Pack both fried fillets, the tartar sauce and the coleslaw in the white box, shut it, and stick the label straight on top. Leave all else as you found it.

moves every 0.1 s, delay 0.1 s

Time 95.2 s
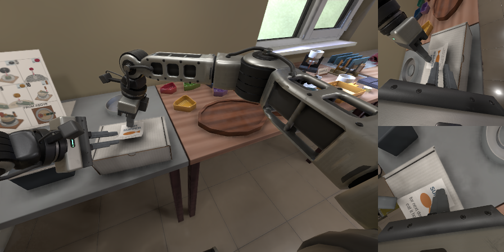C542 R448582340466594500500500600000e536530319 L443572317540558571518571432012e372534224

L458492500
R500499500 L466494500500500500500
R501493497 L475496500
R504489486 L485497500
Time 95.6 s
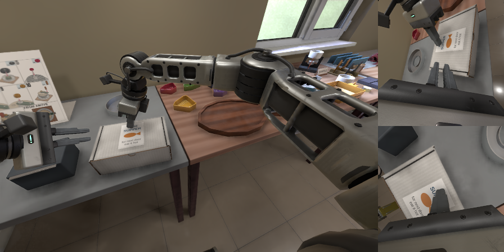C542 R448582340466594500500500600000e536529319 L427569317541558571518571432012e372532213

R507490475e514488502 L492498500
R507500478
R504509487
R501513495 L500501500
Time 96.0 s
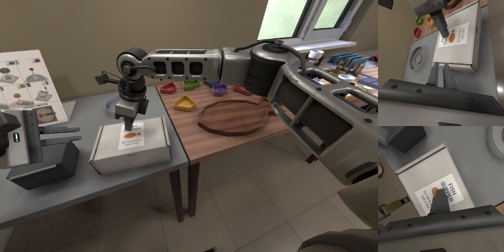C542 R450581331466594500500500600000e540527320 L424568317541558571518571432012e371532213

R500511498
R500507499
R500504499
R500498499
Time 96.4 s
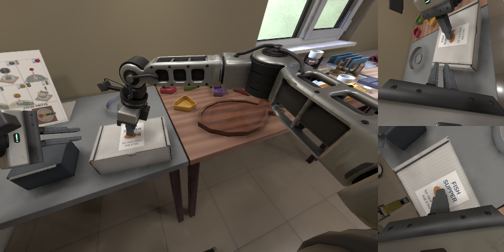C542 R450583331465594501500499600000e540528320 L424568317541558571518571432012e371532213

R501491496
R503487485
R507491475
R506500478
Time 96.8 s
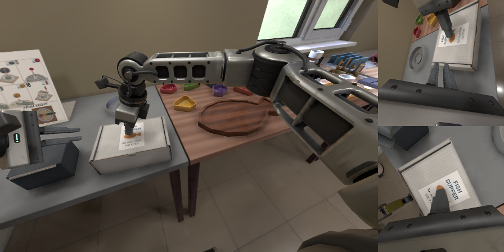C542 R451579327466594500500500600000e543525320 L424569317541558571518571432012e371532212

R504509488
R502513495
R500512499
R500507500
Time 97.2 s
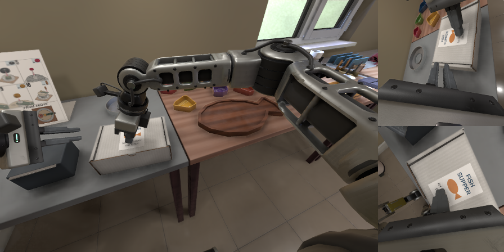C542 R453583322466594500500500600000e544527320 L424568317541558571518571432012e371532213

hold
R500497500
R500489499
R501480500
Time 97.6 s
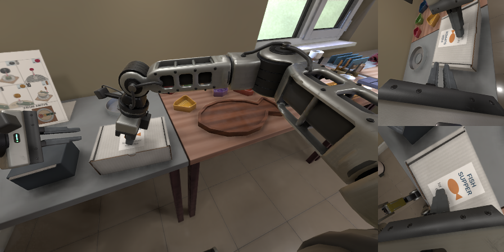C542 R453582322466594500500500600000e544526320 L424569317541558571518571432012e371532212

R503478500
R503486501
hold
hold
